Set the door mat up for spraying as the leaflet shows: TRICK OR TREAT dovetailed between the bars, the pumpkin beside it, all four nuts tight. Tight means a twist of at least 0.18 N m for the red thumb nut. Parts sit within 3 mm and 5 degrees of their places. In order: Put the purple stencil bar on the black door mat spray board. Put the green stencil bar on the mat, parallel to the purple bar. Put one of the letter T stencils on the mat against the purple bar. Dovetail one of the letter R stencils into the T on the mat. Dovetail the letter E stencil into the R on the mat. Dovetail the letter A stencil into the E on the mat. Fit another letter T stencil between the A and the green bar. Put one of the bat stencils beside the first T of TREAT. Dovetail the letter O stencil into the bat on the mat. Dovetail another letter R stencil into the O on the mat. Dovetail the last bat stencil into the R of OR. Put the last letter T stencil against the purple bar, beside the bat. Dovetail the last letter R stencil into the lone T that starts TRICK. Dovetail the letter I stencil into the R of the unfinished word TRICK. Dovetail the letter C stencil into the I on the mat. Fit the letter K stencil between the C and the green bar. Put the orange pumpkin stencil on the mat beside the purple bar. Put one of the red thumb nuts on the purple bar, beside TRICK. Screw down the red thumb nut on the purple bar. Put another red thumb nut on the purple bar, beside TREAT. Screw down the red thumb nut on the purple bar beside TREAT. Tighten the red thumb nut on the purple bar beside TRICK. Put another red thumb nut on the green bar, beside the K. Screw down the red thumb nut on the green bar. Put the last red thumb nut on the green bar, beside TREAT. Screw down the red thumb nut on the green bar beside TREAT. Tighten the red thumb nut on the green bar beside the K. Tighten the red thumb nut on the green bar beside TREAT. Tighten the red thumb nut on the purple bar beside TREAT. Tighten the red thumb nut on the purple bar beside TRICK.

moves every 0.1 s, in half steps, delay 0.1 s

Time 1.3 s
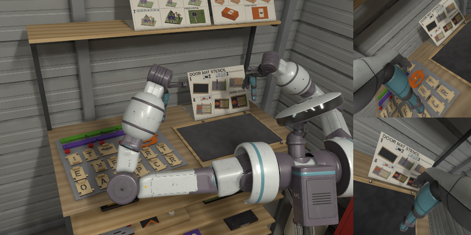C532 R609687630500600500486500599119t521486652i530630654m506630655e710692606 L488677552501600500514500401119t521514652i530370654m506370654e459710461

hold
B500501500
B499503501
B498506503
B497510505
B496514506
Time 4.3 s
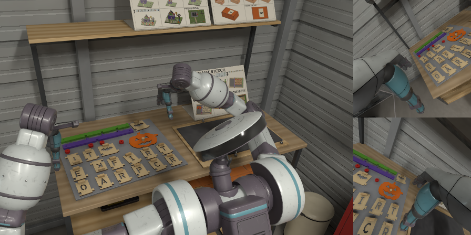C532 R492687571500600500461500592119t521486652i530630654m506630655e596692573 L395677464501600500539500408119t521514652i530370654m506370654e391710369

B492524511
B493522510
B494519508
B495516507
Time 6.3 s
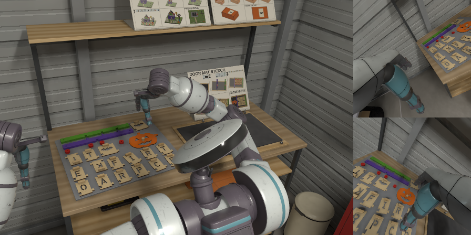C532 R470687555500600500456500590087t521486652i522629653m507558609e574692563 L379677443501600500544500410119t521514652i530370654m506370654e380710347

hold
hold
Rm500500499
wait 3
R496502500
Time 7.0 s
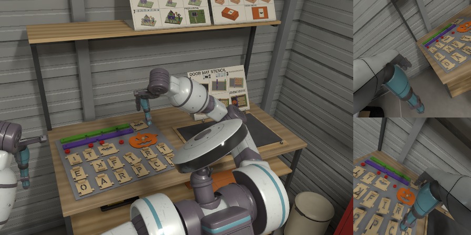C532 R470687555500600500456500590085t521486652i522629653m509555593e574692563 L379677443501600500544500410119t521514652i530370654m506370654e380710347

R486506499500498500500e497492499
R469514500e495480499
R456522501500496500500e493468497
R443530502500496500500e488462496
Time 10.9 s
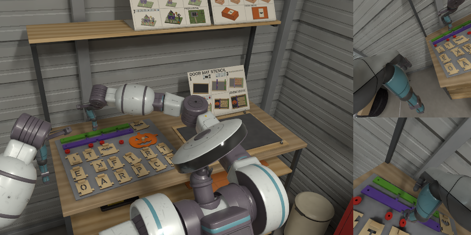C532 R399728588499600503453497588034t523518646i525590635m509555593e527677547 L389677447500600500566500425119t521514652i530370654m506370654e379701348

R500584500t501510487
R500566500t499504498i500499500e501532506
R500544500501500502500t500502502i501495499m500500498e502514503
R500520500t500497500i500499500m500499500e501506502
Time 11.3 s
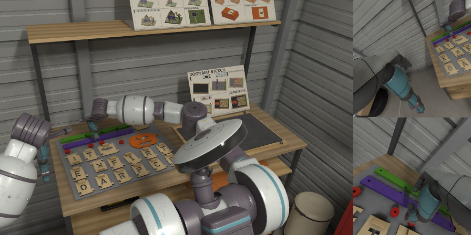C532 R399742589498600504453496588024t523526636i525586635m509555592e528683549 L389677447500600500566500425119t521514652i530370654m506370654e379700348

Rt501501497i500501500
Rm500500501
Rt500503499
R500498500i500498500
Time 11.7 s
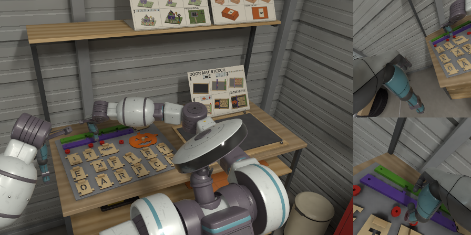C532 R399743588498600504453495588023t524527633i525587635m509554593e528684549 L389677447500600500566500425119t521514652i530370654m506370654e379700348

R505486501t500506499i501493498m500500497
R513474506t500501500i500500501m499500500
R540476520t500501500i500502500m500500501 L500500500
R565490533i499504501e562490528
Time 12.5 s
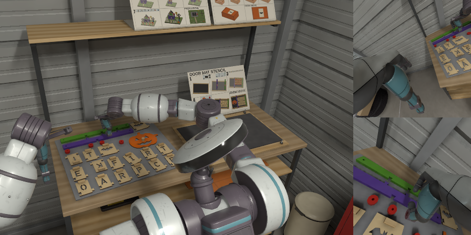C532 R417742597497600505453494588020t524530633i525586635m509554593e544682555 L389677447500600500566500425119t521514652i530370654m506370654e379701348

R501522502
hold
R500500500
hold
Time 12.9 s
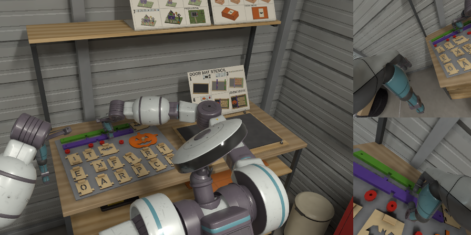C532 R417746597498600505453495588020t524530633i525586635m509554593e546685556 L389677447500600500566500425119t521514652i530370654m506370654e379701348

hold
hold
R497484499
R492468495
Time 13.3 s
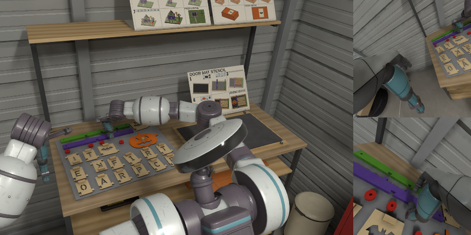C532 R417746597498600505453495588020t524530633i525586635m509554593e546685556 L389677447500600500566500425119t521514652i530370654m506370654e379700348

R467464480e466478486
R440474467e440482475
R425496457e426500470
R429520461e431514472
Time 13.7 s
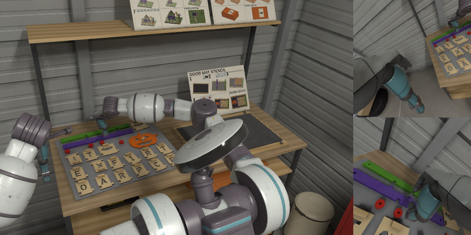C532 R408739592498600504453495588020t524530633i525586635m509554593e539681554 L389677447500600500566500425119t521514652i530370654m506370654e379700348

R455532476e454518482
R483534492e484516493
R497520499
hold
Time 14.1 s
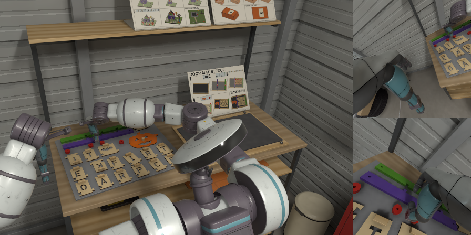C532 R400746588498600504453495588020t524530633i525586635m509554593e529685549 L389677447500600500566500425119t521514652i530370654m506370654e379700348

hold
hold
hold
R501504502
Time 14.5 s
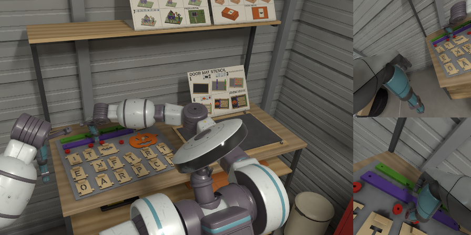C532 R400746588498600505453495588020t524530633i525586635m509554593e529685549 L389677447500600500566500425119t521514652i530370654m506370654e379700348

R500510500
R500512500
R499512498
R499512498
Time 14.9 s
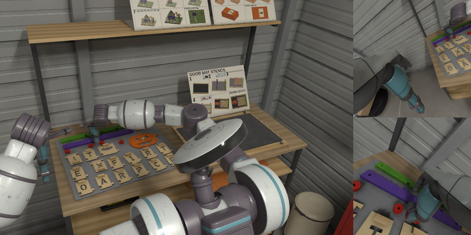C532 R400747588498600505453495588020t524530633i525586635m509554593e529686549 L389677447500600500566500425119t521514652i530370654m506370654e379701348

R500512500
R500512500
R500512500
R500512500
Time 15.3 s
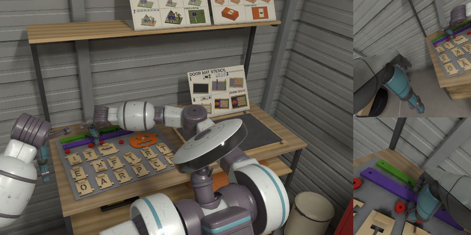C532 R400750588498600505453495588020t524530633i525586635m509554593e529688549 L389677447500600500566500425119t521514652i530370654m506370654e379700348

R500510500
R500500500
hold
hold
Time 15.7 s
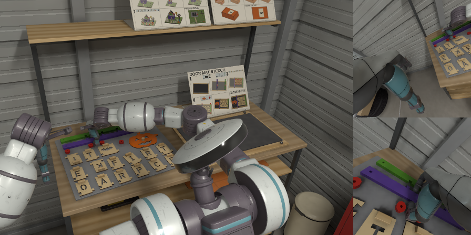C532 R400751588498600505453495588020t524530633i525587635m509554593e529688550 L389677447500600500566500425119t521514652i530370654m506370654e379700348

R500500500
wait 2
R500486500
R500468500
R501448502
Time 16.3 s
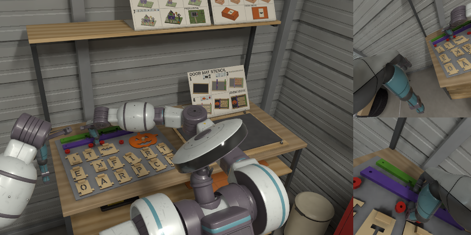C532 R400750588498600505453495588020t524530633i525587635m509554593e529688550 L389677447500600500566500425119t521514652i530370654m506370654e379701348

R502438499
R500444500e500466496
R500460500
R500480500
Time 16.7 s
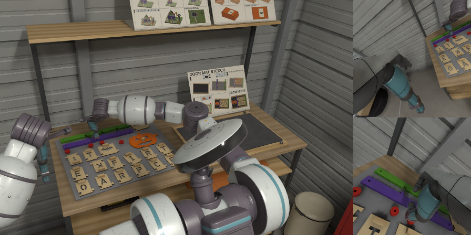C532 R400738588498600505453495588020t524530633i525587635m509554593e529682549 L389677447500600500566500425119t521514652i530370654m506370654e379700348

hold
hold
hold
hold
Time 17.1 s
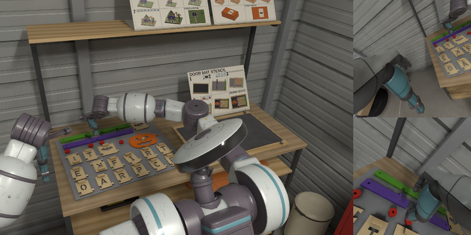C532 R400736588498600505453495588020t524530633i525587635m509554593e529681549 L389677447500600500566500425119t521514652i530370654m506370654e379700348

Rt500497505i499505507m500500505
Rt500486515i500518517m499504524
Rt502471519i501533518m497530550
Rt501463513i503532510m497558552
Rt499471504i506523501m499569534
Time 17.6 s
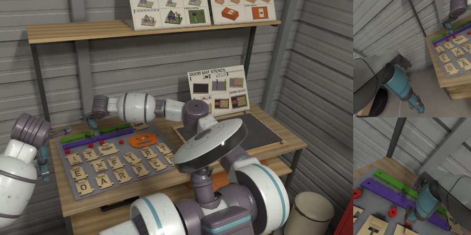C532 R400736588498600505453495588046t525516648i524607652m507559620e529681549 L389677447500600500566500425119t521514652i530370654m506370654e379700348

Rt496484499
Rm500523501
hold
Rm500503500
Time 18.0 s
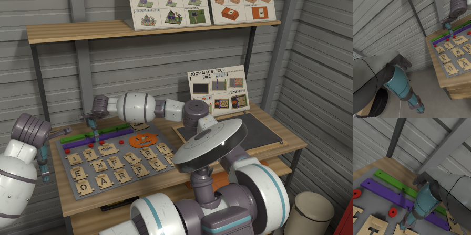C532 R400736588498600505453495588119t522487652i530629653m506627654e529681549 L389677447500600500566500425119t521514652i530370654m506370654e379700348

hold
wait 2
R500500504496500498500t500508501i500492501m500496500
R503500512492500495500t500512501i500489501m500493500
R505500520489500493500t500514501i500487501m500490500
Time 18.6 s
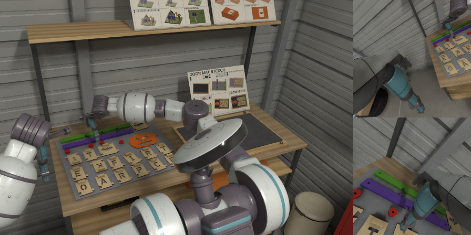C532 R400735588499600504453496588119t521488652i530627654m506630654e529681549 L389677447500600500566500425119t521514652i530370654m506370654e379700348

R509500527483500492500t500512500i500489500m500489500
R509500527480500491500t500511500i500489500m500489500
R507502526482500490500t500511500i500489500m500489500
R504508518489500493500t500511500i500490500m500489500
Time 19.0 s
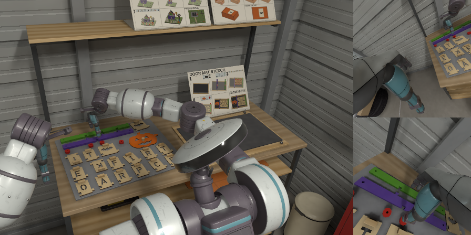C532 R402735593504600492453509588088t522505653i530611654m506616654e525683547 L389677447500600500566500425119t521514652i530370654m506370654e379700348

R504512510t500511500i500490500m500489500
R502510503500500500500t500511500i500489500m500489500
Rt500509500i500489500m500489500
Rt500509500i500489500m500489500
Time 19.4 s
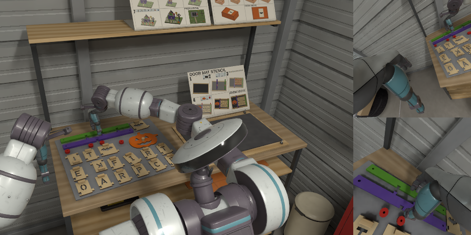C532 R403737595508599486453516587061t522518653i530598655m506602654e522684545 L389677447500600500566500425119t521514652i530370654m506370654e379700348

R500500500500500500500t500508500i500489500m500489500
Rt500508500i500495500m500489500
Rt500502500i500496500m500495500
Rt500502500m500495500
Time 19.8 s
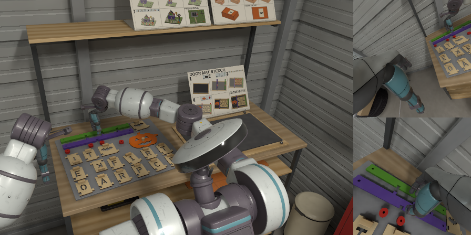C532 R403738595508599486453516587038t522528653i530585655m506588655e522684545 L389677447500600500566500425119t521514652i530370654m506370654e379700348

Rt500499500i500499500m499500500
Rt500504499i500497499m500498499
R500502500t500501500i499500500m500499500
R500508500t500501500i500499500m500499500
R500512500t500506499i500496499m500498500
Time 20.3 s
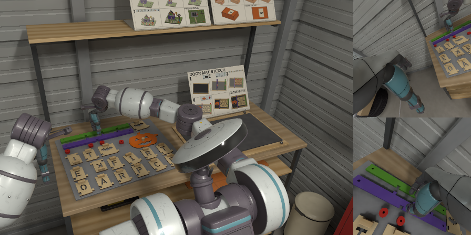C532 R403738595507599486453516587032t522531653i530582654m506584654e522685545 L389677447500600500566500425119t521514652i530370654m506370654e379700348

R500512500t500501500i500501500m500499500
R500510500t500502500i500499500
R500510500t500498501i500503501m500501500
R500512500
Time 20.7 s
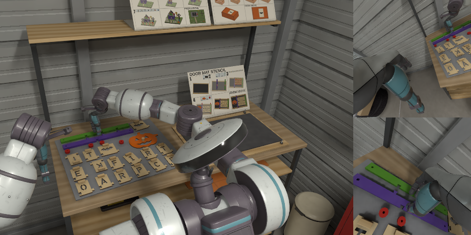C532 R403740595508599486453516587029t522533653i530582654m506583654e522686546 L389677447500600500566500425119t521514652i530370654m506370654e379700348

R500512500
R500510500
R500510500
R500510500
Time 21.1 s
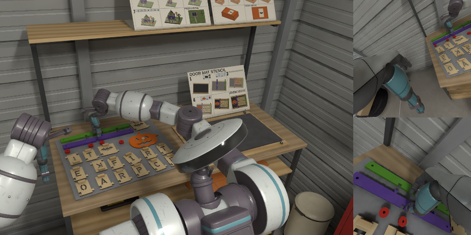C532 R403742595508599486453516587031t522532653i530583655m506584654e522687546 L389677447500600500566500425119t521514652i530370654m506370654e379700348

hold
R500500500
Rm500500501
Ri500501500
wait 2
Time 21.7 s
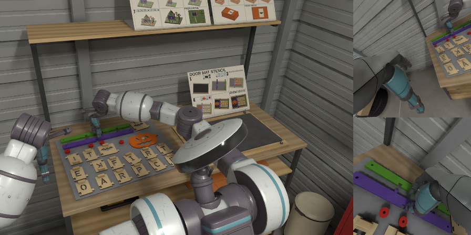C532 R403743595507599486453515587031t522532653i530583655m506584655e522688546 L389677447500600500566500425119t521514652i530370654m506370654e379700348

hold
R500502500
R498504501
R496504505
R495504510m500501500
hold
R499502505m500502500
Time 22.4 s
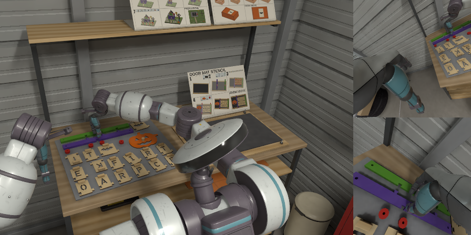C532 R403743596507599486453515587030t522532653i530582654m506582654e521688545 L389677447500600500566500425119t521514652i530370654m506370654e379700348

R499496503i500503501
R498490501
R500480500
R500472500
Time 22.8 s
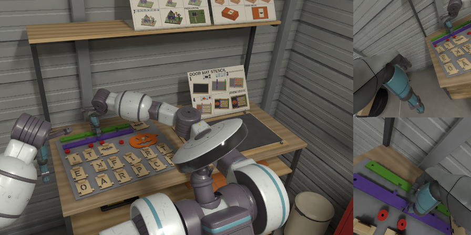C532 R402742597508599486453516587032t522532653i530584655m506584654e520688545 L389677447500600500566500425119t521514652i530370654m506370654e379700348

R500468500i500499500
R500472500
R500484500m500499500
hold
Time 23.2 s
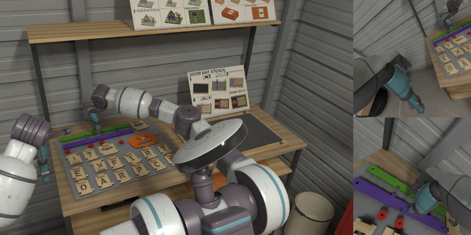C532 R402736597507599486453515587032t522532653i530584655m506584654e520685544 L389677447500600500566500425119t521514652i530370654m506370654e379700348

hold
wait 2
Rt500495501i500507501m500496497
Rt499482502i497522502m501481483
Rt500470502i494532501m502474464
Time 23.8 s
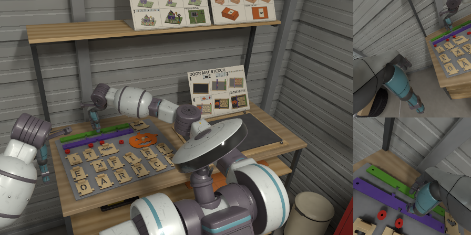C532 R402736597507599486453516587032t522531654i530585655m506583654e520685544 L389677447500600500566500425119t521514652i530370654m506370654e379700348

Rt500461498i493537497m502478451
Ri495524495m502490459
Rt500483496i497513496m501497480
Ri499504499m500498492
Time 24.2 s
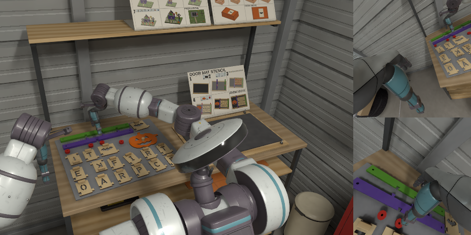C532 R402736597508599486453516587077t521492654i523625654m508555603e520685544 L389677447500600500566500425119t521514652i530370654m506370654e379700348

Rm500500496
hold
hold
R514500501504500502500t500507502i500498501
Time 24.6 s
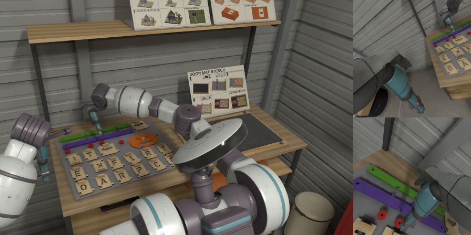C532 R402736597508599486453516587085t521486652i522630653m508554594e520685544 L389677447500600500566500425119t521514652i530370654m506370654e379700348

R528500499510500505500t500511502i499495502
R548500501517500508500t500513501i499492501e587486543
R560506498521500511500t500512500i500490501
R558524500518500510500t500510500i500491500
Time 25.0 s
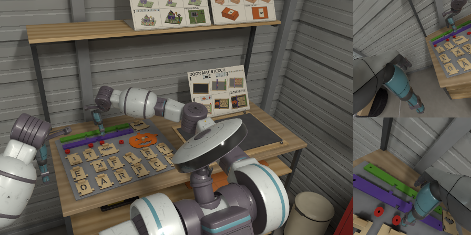C532 R407736597504600494453507588072t521496654i521624655m508554593e530683550 L389677447500600500566500425119t521514652i530370654m506370654e379701348

R544544499512500509500t500510500i500493499
R523548500t500509499i500493499
R507538500t500510494i500491500
R500520500t502511486i500490496
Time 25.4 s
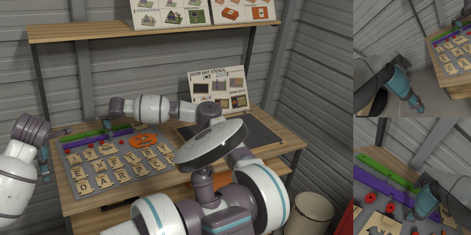C532 R417743597498600505453495588054t521509653i521612655m508554593e546686556 L389677447500600500566500425119t521514652i530370654m506370654e379701348

Rt502510483i501489491
R502508499499500498500t502506487i503487486
Rt501506492i503489484
Rt501507497i503491490
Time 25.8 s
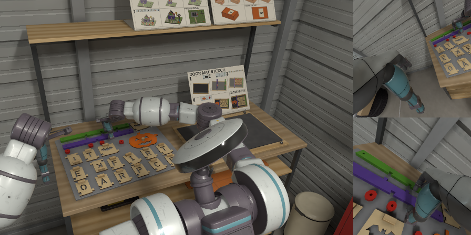C532 R417746597498600505453495588033t524522636i522597645m508554593e546688557 L389677447500600500566500425119t521514652i530370654m506370654e379700347

Ri501497495
Rt500502499i501497499
Rt499499500i500497500
R498498501t500499500
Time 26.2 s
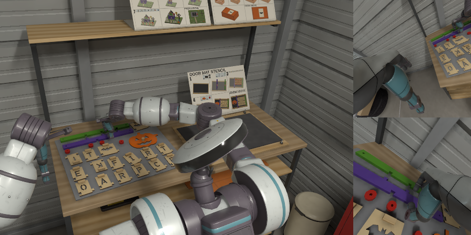C532 R417746597498600505453495588023t524529633i525590635m508554593e546688557 L389677447500600500566500425119t521514652i530370654m506370654e379700348

Ri500499500
Rt500503499i500498499m500500498
Rt500501500i500499500m500500499
Rt500501500i500498500
R500504500i500501500m500500501e497494499
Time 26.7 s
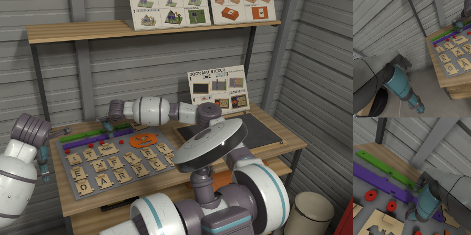C532 R417745597498600505453495588021t524529633i525586635m509554592e546688557 L389677447500600500566500425119t521514652i530370654m506370654e379700348

R500508500t500501500i500501500
R500510500i500501500
R503512501
R503512501
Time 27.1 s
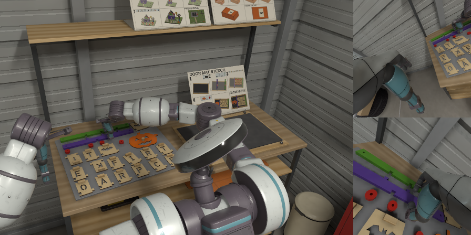C532 R417747597498600505453495588020t524530633i525587635m508554593e545687556 L389677447500600500566500425119t521514652i530370654m506370654e379700348

R500512500
R500512500
R500512500
R500512500
